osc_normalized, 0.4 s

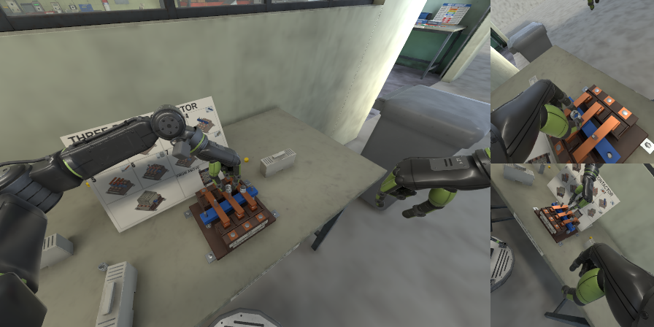R 336 -277 212, 0 0 -100, 43 90 0, 18, tips 15 24 124, 15 70 125, 6 44 74, -10 40 66, -21 39 60. L 415 81 141, -21 -9 -97, -39 92 0, 6, tips 15 -31 124, 16 -58 126, 6 -44 66, -10 -42 58, -22 -41 52. Base. Camera 104 7 534, 72 7 -70, 9 -100 0

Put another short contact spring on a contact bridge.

[0.000, 0.000, 0.000, 0.000, 0.000, 0.000, 0.63, 0.000, 0.000, 0.000, 0.000, 0.000, 0.000, 0.000, 0.000, 0.000, 0.000, 0.000, 0.000, 0.000, 0.000, 0.000, -0.001, -0.007, -0.033, 0.000, 0.000, 0.000, 1.00, 0.008, 0.005, 0.005, 0.000, 0.000, 0.000, 0.000, 0.000, 0.000, 0.000, 0.000, 0.000, 0.000, 0.000, 0.000, 0.000, 0.000, 0.000]
